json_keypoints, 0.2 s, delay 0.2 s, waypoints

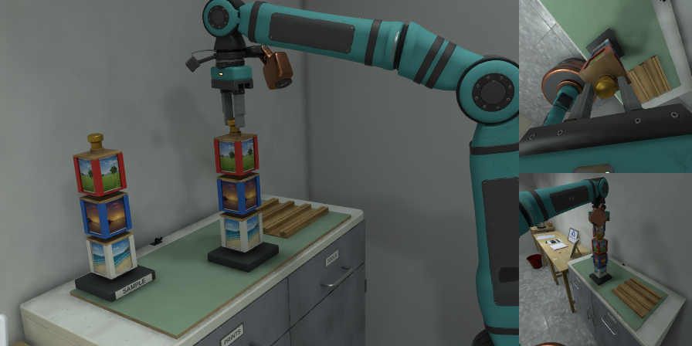R 649 -60 346, 0 0 -100, 71 -70 0, 41. Camera 311 1012 520, 25 -93 -26, -97 -24 -6
{"arm": {"points": [649.8, -60.0, 465.6, 627.6, -39.0, 345.7, 671.0, -81.4, 345.6]}}

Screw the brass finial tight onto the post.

{"arm": {"points": [649.6, -61.0, 466.0, 620.4, -68.0, 345.9, 679.2, -53.1, 346.1]}}
